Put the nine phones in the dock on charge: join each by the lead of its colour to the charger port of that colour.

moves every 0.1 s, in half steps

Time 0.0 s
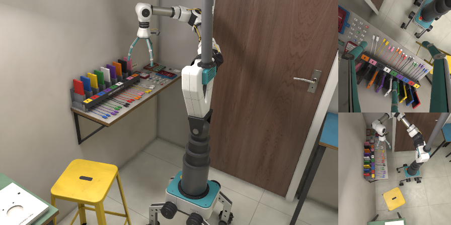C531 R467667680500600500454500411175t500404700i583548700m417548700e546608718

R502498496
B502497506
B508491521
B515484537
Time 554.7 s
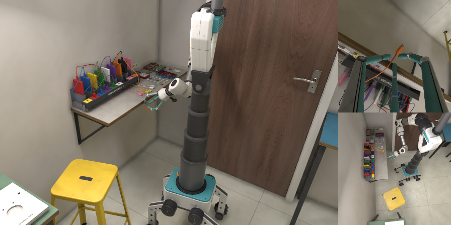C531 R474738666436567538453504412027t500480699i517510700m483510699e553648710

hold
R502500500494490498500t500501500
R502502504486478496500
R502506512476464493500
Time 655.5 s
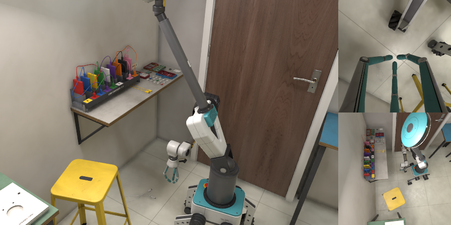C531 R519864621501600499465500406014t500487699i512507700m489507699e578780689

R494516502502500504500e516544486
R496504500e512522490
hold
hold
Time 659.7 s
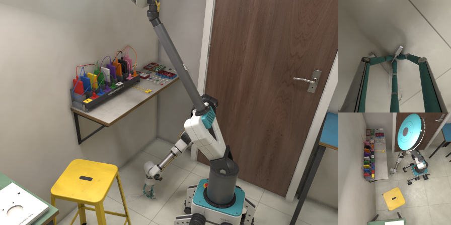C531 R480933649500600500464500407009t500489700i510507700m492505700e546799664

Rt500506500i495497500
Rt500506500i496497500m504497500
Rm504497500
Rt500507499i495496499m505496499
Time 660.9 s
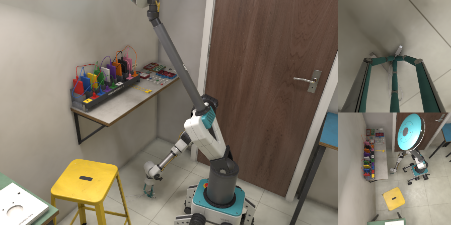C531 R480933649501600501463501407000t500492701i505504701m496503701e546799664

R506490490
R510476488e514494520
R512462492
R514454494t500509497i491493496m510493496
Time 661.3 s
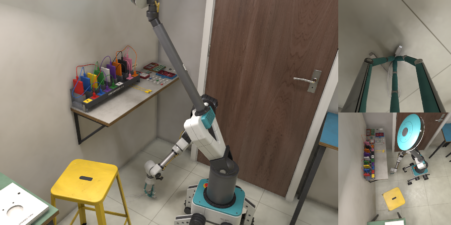C531 R481929647500600500464500407000t500494701i504504701m496503701e548799667

R514456492m509494496
R512466494
R506480496
R504490498
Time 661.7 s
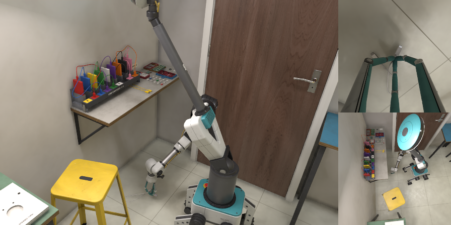C531 R482924647500600500464500407000t500494701i504504701m496503701e552797671

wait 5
R500498500
hold
R500498500
hold
hold
R504478498
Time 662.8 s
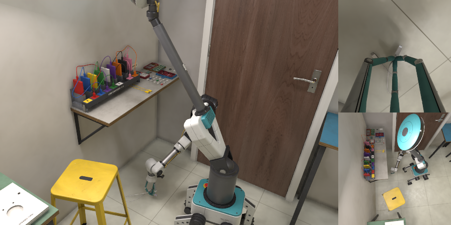C531 R483924647500600500464500407000t500494701i504504701m496503701e552797671

R506456496
R510426494
R514404492
R518386488
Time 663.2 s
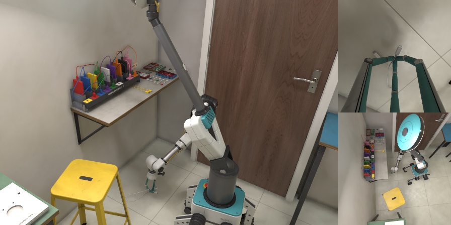C531 R484916646500600500464500407000t500494701i504504701m496503701e556795677

R522378485500502500500
R528374481500506500500
R535374479502510502500m510493496e537470545
R541376475502514502500t500510496i490492495m511493495e537472539
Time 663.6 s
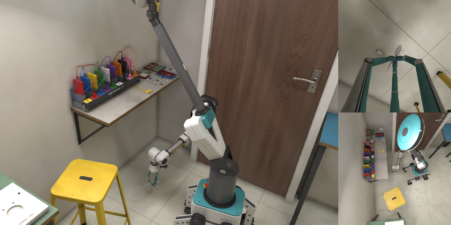C531 R488893643499600500461500408000t500494701i504504701m496503701e564790685

R549380471502516502500t500511496i489492495m512492495
R553384467502520502500t500512496i488492495
R555386465502522502500
R555392465502522502500
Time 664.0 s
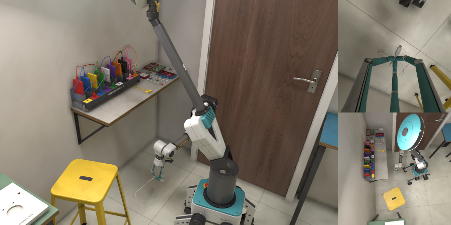C531 R496874638497600502451500413000t500494701i504504701m496503701e571786689

R551400467502520502500
R541418473502516496500
R531438479502514492500
R516462486500508492500t500510496i489492495m511492495
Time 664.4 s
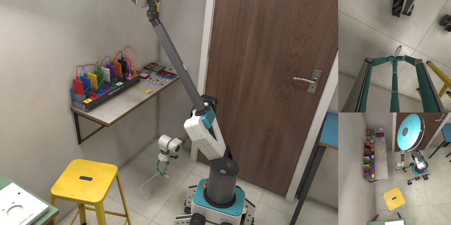C531 R504859633498600503442501418000t500494701i504504701m496503701e575786689

R508482494500504494500t500508497i492493496m509494496
hold
Rt500509497
R500498498
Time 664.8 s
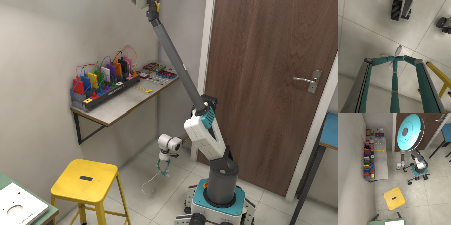C531 R505857632501600503441503419000t500494701i504504701m496503701e574786689

hold
hold
hold
R500498498
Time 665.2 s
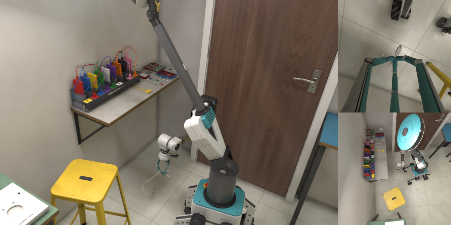C531 R505857632501600503441503419000t500494701i504504701m496503701e574786689

hold
hold
R500498498
hold
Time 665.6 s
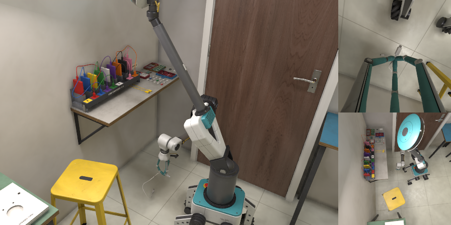C531 R505857632501600503441503419000t500494701i504504701m496503701e574786688

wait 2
R500496498
R500490500e500490502
R498482500e502484500
R498474500e504476498
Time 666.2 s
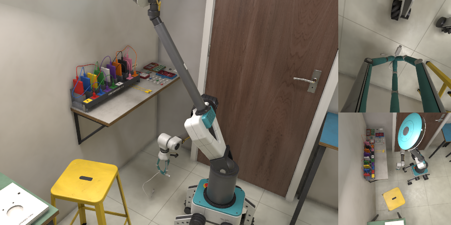C531 R504855632501600503441503419000t500494701i504504701m496503701e574785688

R498466500500500502500e504470494
R498458500e506460494
R498450500e506452494
R500444498e506446494
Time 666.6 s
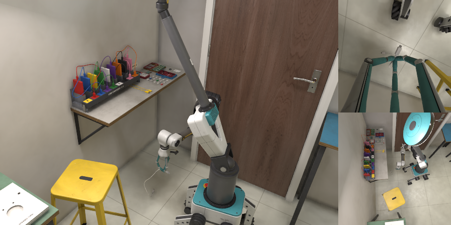C531 R504848633500600503441502419000t500494701i504504701m496503701e575779687

R500436498e504444494
R500434498502500500500e504442494
R500434500e504440494
R500436500e506438494
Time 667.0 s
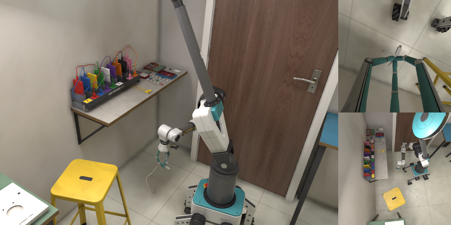C531 R503838632500600503441503419000t500494701i504504701m496503701e575770686

R500440500500500500500e508438494
R500442500e508438494
R500444498e508438496
R500444498e506438496
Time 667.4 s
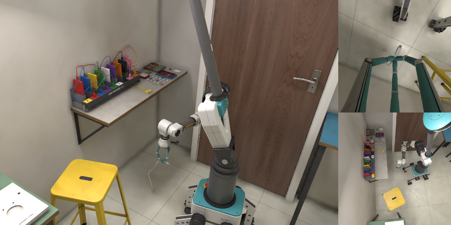C531 R503829633500600503441502419000t500494701i504504701m496503701e577760685

R502442498e506438494
R502442498e506438494
R502444498e508438494
R500442498e506438494
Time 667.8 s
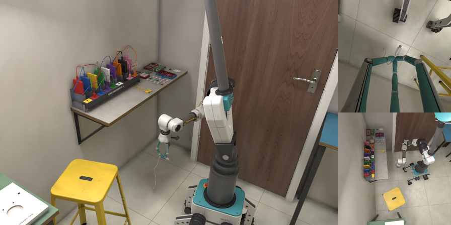C531 R503818633500600503441502419000t500494701i504504701m496503701e577749684

R500444498e506440494
R502444498e506440494
R502444498e506440494
R502444500e506440494
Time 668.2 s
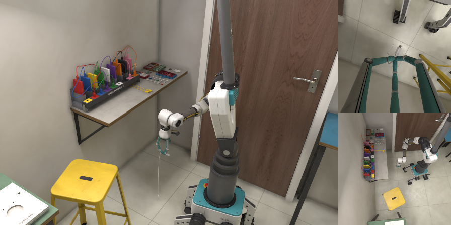C531 R504809633500600503441502419000t500494701i504504701m496503701e578739682

R502446498e506440494
R502448498e506440494
R502444498e506440494
R500444498e506440494
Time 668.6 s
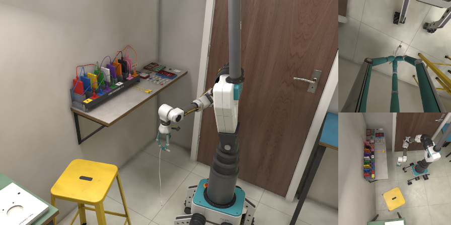C531 R504800633500600503441502419000t500494701i504504701m496503701e579729681

R500442498e506440494
R502446498e506440494
R502444498e506440496
R502446498e504442496
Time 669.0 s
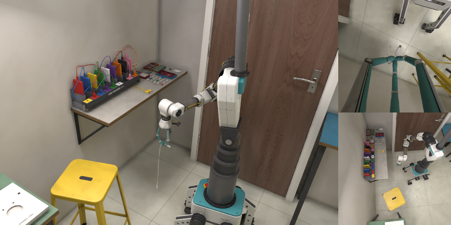C531 R504791632500600503441502419000t500494701i504504701m496503701e580719680

R502446498e504444496
R502448498500500498500e504444496
R502448498e504444496
R502448498e504444496
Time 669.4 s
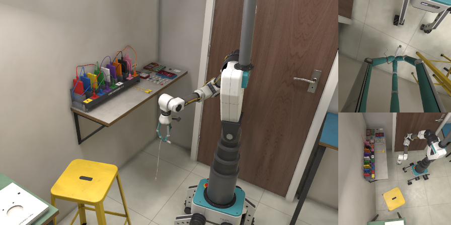C531 R504783632500600503441503419000t500494701i504504701m496503701e581710679

R502448498e506444496
R502446498e506444496
R502444498e506442498
R502444498e504442498
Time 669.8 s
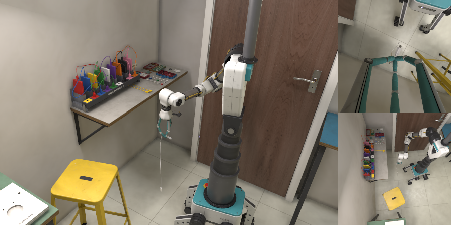C531 R504774632501600503441503419000t500494701i504504701m496503701e581701678

R502446498e504444498
R502448498e504446498
R502448496e504448498
R502448498e504448498
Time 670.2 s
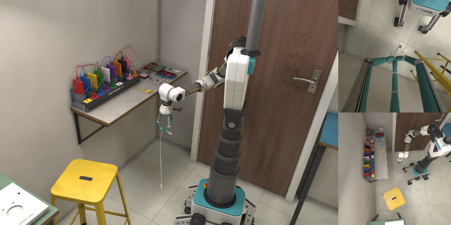C531 R504765632501600503441503419000t500494701i504504701m496503701e582692677

R502450498e504448496
R500456498e504448496
R500464498e504454496
R502474496e504468496
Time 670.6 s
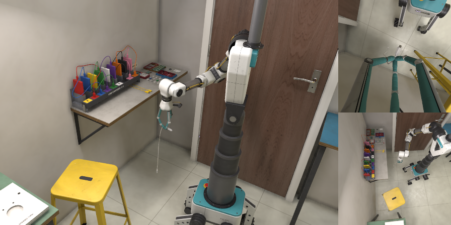C531 R504759632501600503441503419000t500494701i504504701m496503701e582683677

R502482498e504480498
hold
hold
hold
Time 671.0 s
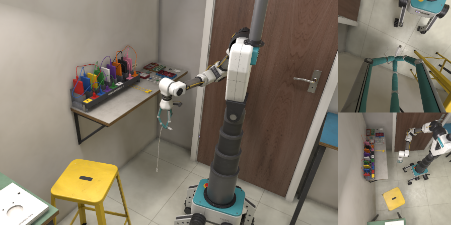C531 R504757632501600503441503419000t500494701i504504701m496503701e583681676

hold
hold
hold
hold
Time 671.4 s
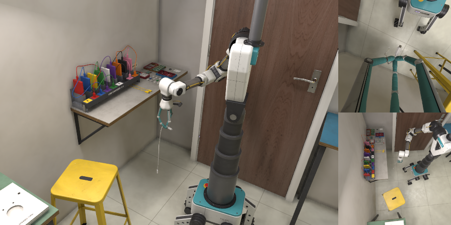C531 R504757632501600503441503419000t500494701i504504701m496503701e583681676

hold
R502490498e502492500
R500476498e502480500
R500458498e504464498
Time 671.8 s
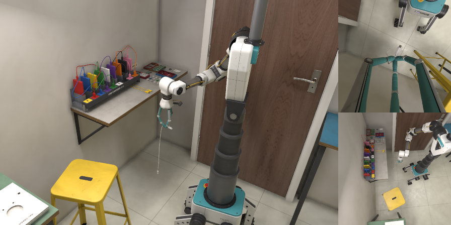C531 R504755632501600503441503419000t500494701i504504701m496503701e583680676

R500442498e502452498
R502432498e504446500
R502436498e502446500
R502442498e502448498
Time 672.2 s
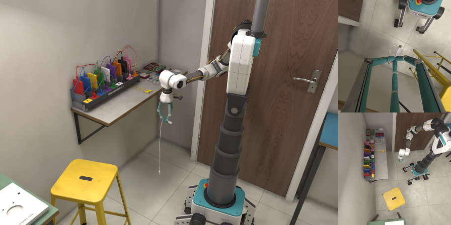C531 R504745632500600503441503419000t500494701i504504701m496503701e583672676

R502446498500500498500e502448498
R502444498e502448498
R502444496e502448498
R500448496e504448498
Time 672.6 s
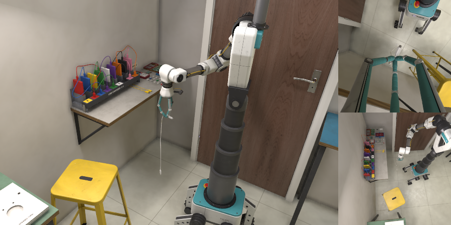C531 R505736632501600503441503419000t500494701i504504701m496503701e583663675

R500456498e506450496
R500472498e506464498
hold
hold
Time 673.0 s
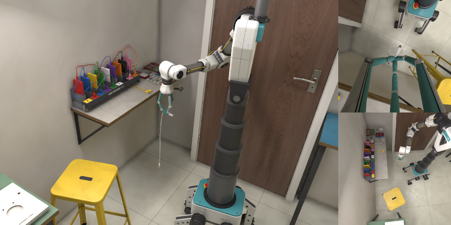C531 R505732632501600503441503419000t500494701i504504701m496503701e583657674

hold
hold
hold
hold
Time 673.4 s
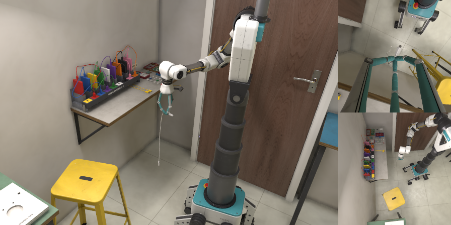C531 R505732632501600503441503419000t500494701i504504701m496503701e583657674

hold
hold
hold
hold
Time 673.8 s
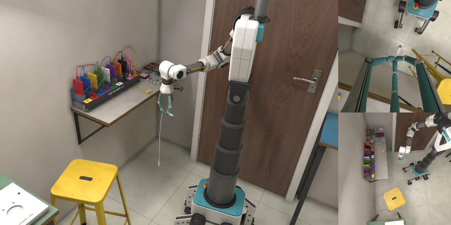C531 R505732632501600503441503419000t500494701i504504701m496503701e583657674

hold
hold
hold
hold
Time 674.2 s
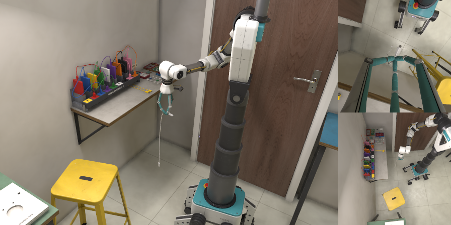C531 R505732632501600503441503419000t500494701i504504701m496503701e583657674

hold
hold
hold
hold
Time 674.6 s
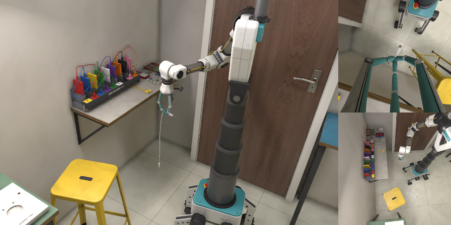C531 R505732632501600503441503419000t500494701i504504701m496503701e583657674

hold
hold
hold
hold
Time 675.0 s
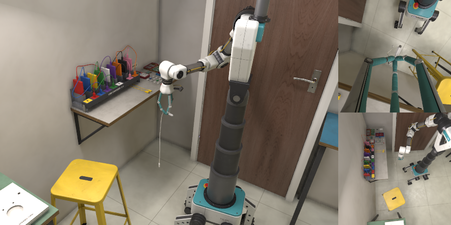C531 R505732632501600503441503419000t500494701i504504701m496503701e583657674

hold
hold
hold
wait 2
R500476500500506500500
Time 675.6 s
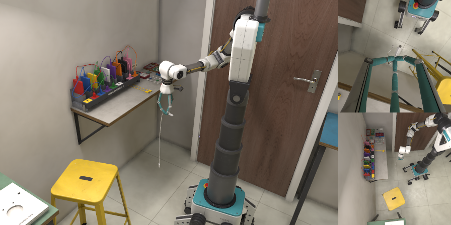C531 R505732632501600503441503419000t500494701i504504701m496503701e583657674

R498454502500512502500
R494426506500522502500
R492406508500528502500
R490392510498532500500
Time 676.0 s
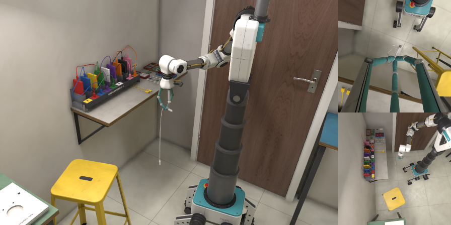C531 R504722633500600502433502426000t500494701i504504701m496503701e583656675

R490386512498532500500e471460533
R490384512498534500500e461432555
R490384512500534500500e454408571
R490384512500534500500e454398571
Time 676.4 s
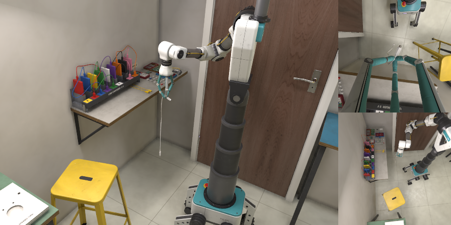C531 R501703636500600501420501440000t500494701i504504701m496503701e577647682

R490384510498534500500e456390567
R490384512498534500500e463384563
R492384512498534500500e467378559
R492384510498534500500e471378551
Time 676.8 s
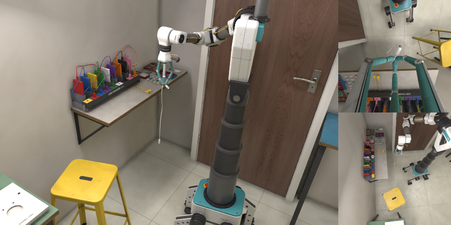C531 R500686638500600501411500455000t500494701i504504701m496503701e569628693

R492384510498534500500e475382543
R492384510498534500500e479390534
R490384510500534500500e483394528
R490384510500534500500e486404520
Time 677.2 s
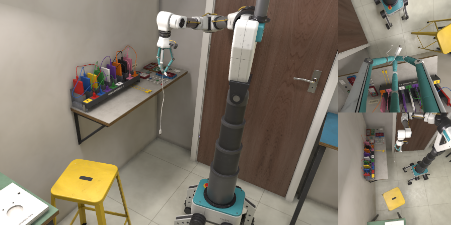C531 R498664640500600500403500476000t500494701i504504701m496503701e565609699

R490384510500534500500e488400516
R492384510498534500500e498400516
R492384510498534500500e496400510
R492384510498536500500
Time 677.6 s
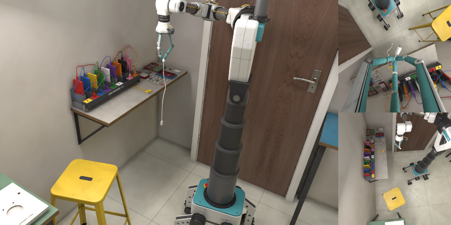C531 R496645642499600500400499496000t500494701i504504701m496503701e563592701

R492384510500536498500
R490382510500536498500
R490384510500534498500e506386496
R490384510500534500500e516368494
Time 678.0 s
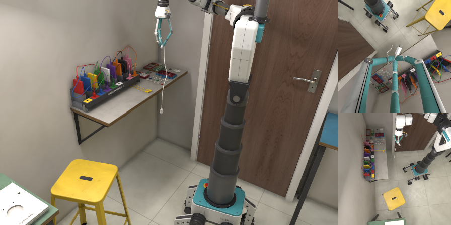C531 R494628644500600500401500514000t500494701i504504701m496503701e561579701

R492382510500536500500e520376492
R494386510500536500500e516404488
R492392510500534500500e518408484
R492408508502528500500e518420484
